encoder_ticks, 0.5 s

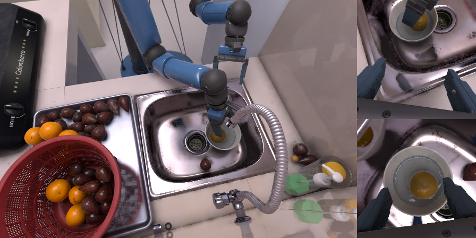R joints 16 18 102 7 -98 164, 592 -331 704, 40 2 -92, 5 -100 0, 82. L joints -38 25 99 11 -92 143, 517 -180 766, 29 -47 -83, -95 -25 -19, 94. Torso joints 452. Camera 577 -665 1332, -21 37 -91, 84 54 3
2226,2251,3210,2129,937,3914,82,1615,2334,3175,2172,1002,3679,94,452

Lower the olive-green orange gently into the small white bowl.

2261,2202,3408,2193,939,3919,92,1615,2334,3175,2172,1002,3679,94,452
